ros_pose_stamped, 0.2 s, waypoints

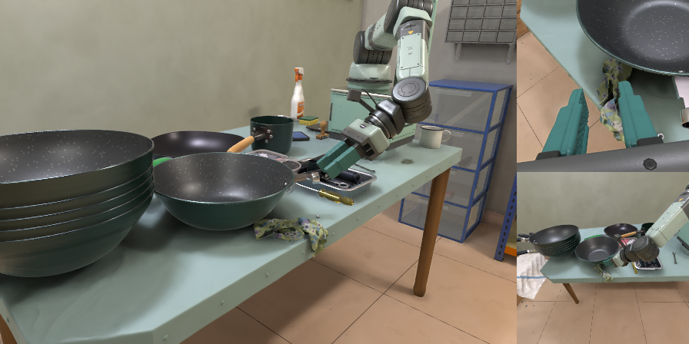R 651 259 854, 67 -41 -61, -53 -85 0, 32. Camera 1301 689 1110, -67 -66 -33, -70 71 2
pose: {position: {x: 0.6513, y: 0.2586, z: 0.8539}, orientation: {x: 0.864, y: -0.247, z: 0.423, w: 0.119}}
gripper: {position: 0.0324}

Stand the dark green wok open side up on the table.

finished: true
